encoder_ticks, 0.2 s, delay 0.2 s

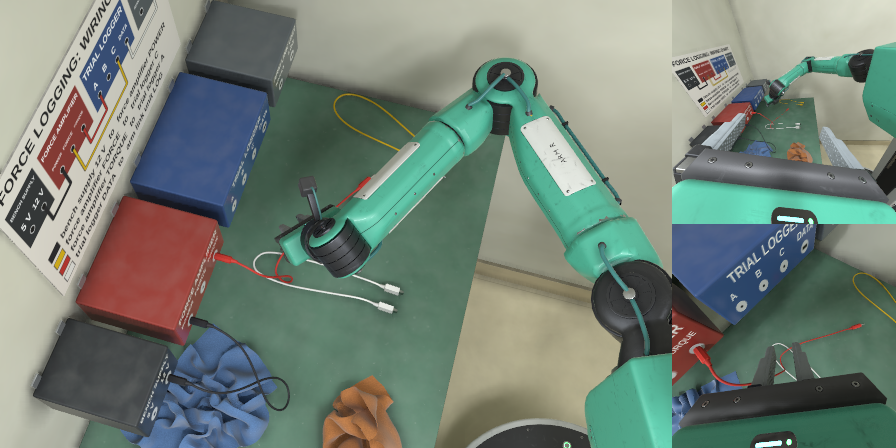R joints 60 77 -66 119 -138 96 102, 529 -532 1045, 31 -57 -76, -89 -46 -2, 25. L joints 60 25 -20 103 -64 84 -49, 526 72 1346, -21 -95 -24, -90 28 -33, 110. Torso joints 705. Camera 523 45 2266, -5 -42 -90, -99 12 0
2733,2929,1293,3402,477,3140,3203,25,2732,2330,1817,3217,1325,3005,1491,110,705

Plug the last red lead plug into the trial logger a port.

2669,2946,1295,3311,526,3247,3456,25,2733,2330,1817,3217,1324,3005,1491,110,705
